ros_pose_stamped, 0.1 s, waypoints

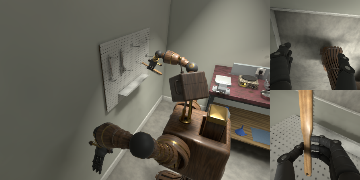R 579 -630 1105, 52 -27 -81, -26 86 -45, 12, tips 0 -35 146, 23 -3 137, 0 -5 134, -23 -7 132. L 435 371 878, 0 0 -100, 0 -100 0, 126, tips 0 76 145, 23 -74 147, 0 -74 147, -23 -74 147. Camera -33 836 1750, 41 -76 -50, -88 -47 0
right_pose: {position: {x: 0.5788, y: -0.6301, z: 1.1048}, orientation: {x: -0.187, y: 0.933, z: -0.193, w: 0.240}}
right_gripper: {position: 0.0119}
right_thumb: {thumb_x: 0.0000, thumb_y: -0.0346, thumb_z: 0.1458}
right_index: {index_x: 0.0230, index_y: -0.0028, index_z: 0.1373}
right_middle: {middle_x: 0.0000, middle_y: -0.0049, middle_z: 0.1338}
right_ring: {ring_x: -0.0230, ring_y: -0.0067, ring_z: 0.1317}
left_pose: {position: {x: 0.4348, y: 0.3706, z: 0.8776}, orientation: {x: 1.000, y: 0.000, z: 0.000, w: 0.000}}
left_gripper: {position: 0.1261}
left_thumb: {thumb_x: 0.0000, thumb_y: 0.0758, thumb_z: 0.1449}
left_index: {index_x: 0.0230, index_y: -0.0741, index_z: 0.1465}
left_middle: {middle_x: 0.0000, middle_y: -0.0741, middle_z: 0.1465}
left_ring: {ring_x: -0.0230, ring_y: -0.0741, ring_z: 0.1465}

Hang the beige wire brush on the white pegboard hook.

right_pose: {position: {x: 0.5899, y: -0.6184, z: 1.0898}, orientation: {x: -0.111, y: 0.921, z: -0.188, w: 0.324}}
right_gripper: {position: 0.0000}
right_thumb: {thumb_x: 0.0000, thumb_y: -0.0042, thumb_z: 0.1360}
right_index: {index_x: 0.0230, index_y: -0.0145, index_z: 0.1300}
right_middle: {middle_x: 0.0000, middle_y: -0.0161, middle_z: 0.1258}
right_ring: {ring_x: -0.0230, ring_y: -0.0177, ring_z: 0.1252}
left_pose: {position: {x: 0.4348, y: 0.3707, z: 0.8776}, orientation: {x: 1.000, y: 0.000, z: 0.000, w: 0.000}}
